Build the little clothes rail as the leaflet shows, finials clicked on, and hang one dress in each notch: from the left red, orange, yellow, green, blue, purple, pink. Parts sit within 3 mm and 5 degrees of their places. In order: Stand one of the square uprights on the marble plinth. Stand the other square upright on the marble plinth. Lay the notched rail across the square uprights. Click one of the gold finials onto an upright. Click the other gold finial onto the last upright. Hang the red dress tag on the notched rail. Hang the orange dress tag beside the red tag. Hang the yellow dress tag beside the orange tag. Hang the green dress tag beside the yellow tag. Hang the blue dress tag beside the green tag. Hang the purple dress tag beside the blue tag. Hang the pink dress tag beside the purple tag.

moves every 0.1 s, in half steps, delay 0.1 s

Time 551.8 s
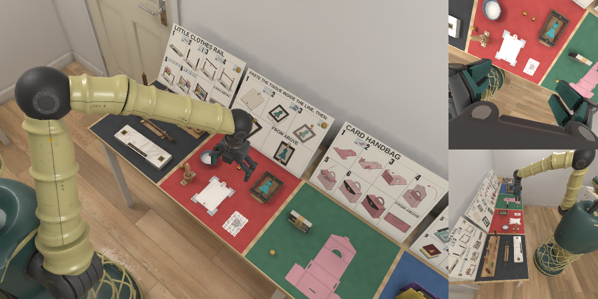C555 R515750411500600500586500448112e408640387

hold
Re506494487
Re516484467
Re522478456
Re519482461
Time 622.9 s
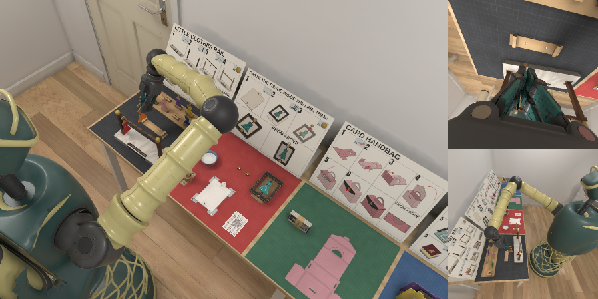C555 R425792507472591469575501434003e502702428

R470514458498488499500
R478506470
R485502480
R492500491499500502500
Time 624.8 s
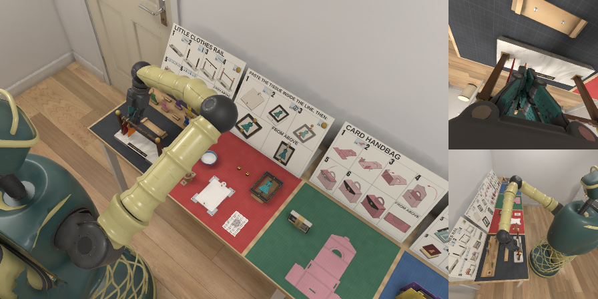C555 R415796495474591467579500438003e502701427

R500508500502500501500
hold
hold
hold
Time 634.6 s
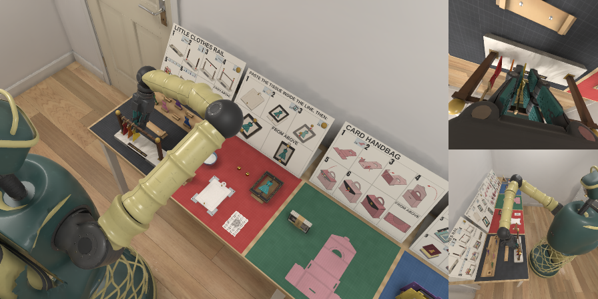C555 R421797491474591467579501439012e506700422

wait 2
R508480512e504502498
R517462524500502500512
R520460536500510500500
R518466545500520500500
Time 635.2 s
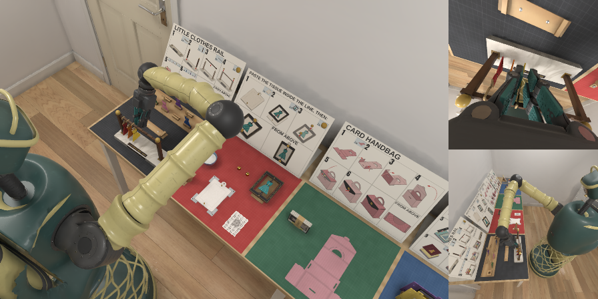C555 R424792494473591468578501437020e506699421

R513478551500536500500e500496497
R511492553500550500500e502498494
R512498556500556500500e501494493
R510498557502558501500e498490496
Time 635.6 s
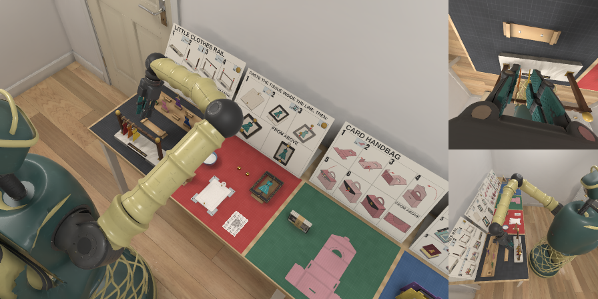C555 R427788507464591478551500414024e506698421

R508498558502558501500e495486496
R509498559501558498500e491484498
R509500559500560500500
R509500559502560501500
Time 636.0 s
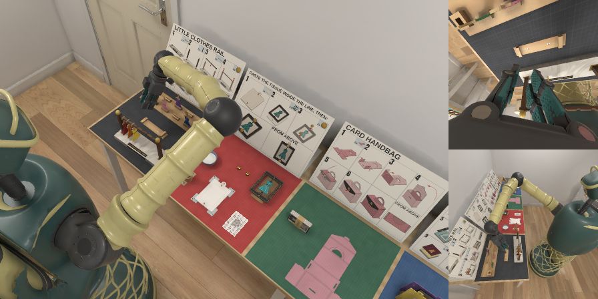C555 R429787518458590493515500401024e504695421

R510500557503558500500
R510498557501558498500e472468503
R510498557501558498500e468468508
R512498558501558498500
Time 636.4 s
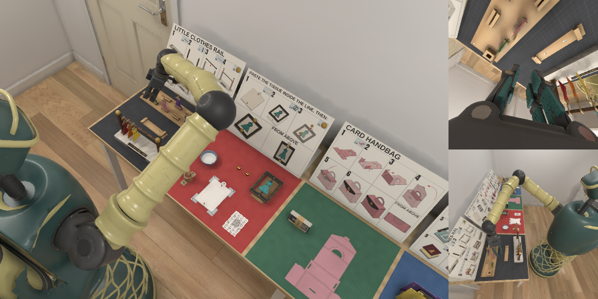C555 R432787531459590512471499404024e497688422

R510502554500558500500
R509506549503554500500
R506512531503534500500
R503514513
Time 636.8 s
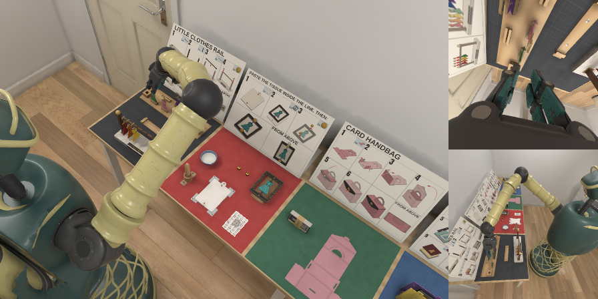C555 R434788543466590527436499423024e487681426

R503512503
hold
R497500500
hold
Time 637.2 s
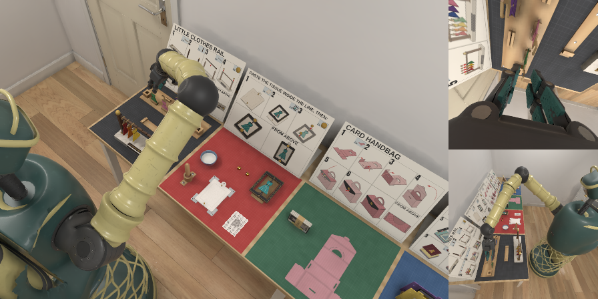C555 R434790543467590528435499424024e487681426

hold
hold
hold
R498524499e504512508
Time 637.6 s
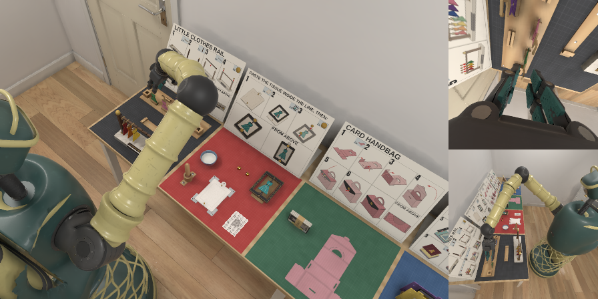C555 R434790543467590528435500424024e487681427

R500550497498502499500e502522517
R501568498e500528523
R500566500e500528523
R498554499e499524520
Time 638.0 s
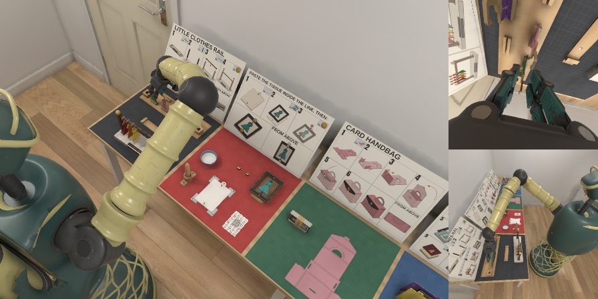C555 R434805543468591527434499425024e487687431

R498536499e500514513
R498518499e499506507
Re499502502
R500498500
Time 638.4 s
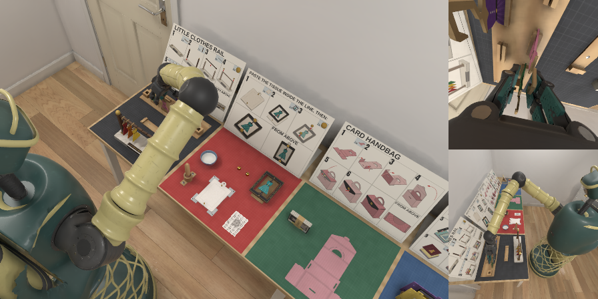C555 R434808543468591527434499425024e487689433

R500498500500500500476
hold
hold
hold
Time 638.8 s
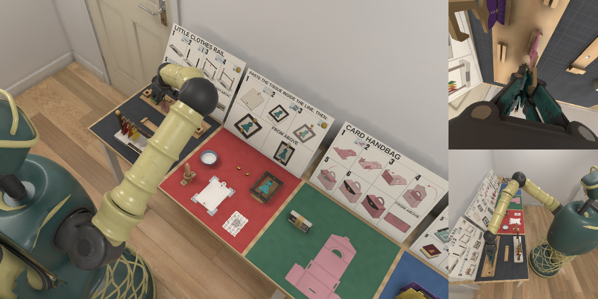C555 R434808543468591527434499425003e487689433

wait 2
R495478503
R488456506500496500500
R484438500501474498500e518500487
R483434492500452500500e541526484
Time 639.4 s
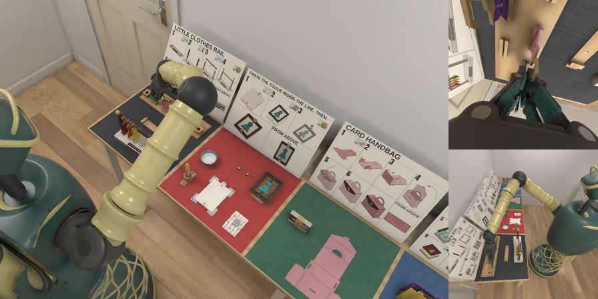C555 R432800543466591525440500420003e488687431

R490446477499442502500e548538485
R494466459499440502500e548540485
R501482444499440502500e548536482
R506498433499440502500e543534481
